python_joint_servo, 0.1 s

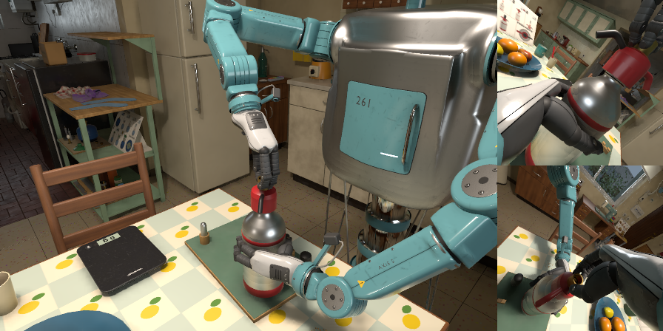R joints 112 31 -117 106 100 -32 -3, 449 -36 289, 1 -1 -100, 31 95 0, 16, tips 15 32 124, 24 64 125, 6 61 124. L joints 62 18 -113 54 29 47 118, 446 -40 133, -48 -86 -17, -87 48 0, 89, tips 15 7 123, 21 -98 125, 3 -96 126. Torso joints 365. Base. Camera 814 421 594, -53 -73 -42, -80 59 -2
right.servo_j([1.949, 0.541, -2.046, 1.857, 1.752, -0.558, -0.044])
right.gripper.move(0.016)
right.move_thumb(0.015, 0.032, 0.124)
right.move_index(0.024, 0.064, 0.125)
right.move_middle(0.006, 0.061, 0.124)
left.servo_j([1.087, 0.307, -1.971, 0.940, 0.508, 0.817, 2.068])
left.gripper.move(0.089)
left.move_thumb(0.015, 0.007, 0.123)
left.move_index(0.021, -0.098, 0.125)
left.move_middle(0.003, -0.096, 0.126)
torso.move(0.365)
base.move(0.000, 0.000, 0.000)

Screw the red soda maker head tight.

right.servo_j([1.988, 0.534, -2.074, 1.971, 1.337, -0.588, 0.597])
right.gripper.move(0.000)
right.move_thumb(0.020, 0.058, 0.112)
right.move_index(0.022, 0.049, 0.120)
right.move_middle(0.005, 0.051, 0.120)
left.servo_j([1.088, 0.307, -1.972, 0.941, 0.509, 0.815, 2.070])
left.gripper.move(0.074)
left.move_thumb(0.017, -0.026, 0.125)
left.move_index(0.020, -0.075, 0.127)
left.move_middle(0.003, -0.083, 0.126)
